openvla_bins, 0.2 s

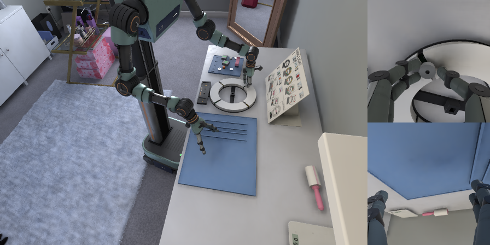R 133 92 1189, 56 70 45, 46 -71 54, 126, tips 0 -75 146, 12 74 147, -12 74 147. L 435 -267 1572, 8 63 77, 5 77 -63, 25, tips 0 22 145, 12 -21 147, -12 -20 146. Base. Camera 1121, -8 -63 -77

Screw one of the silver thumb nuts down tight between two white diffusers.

128 128 128 128 128 128 255 128 128 128 128 128 128 128 128 128 128 128 128 121 85 75 51 128 128 128 128 128 128 128 128 128 128 128 128
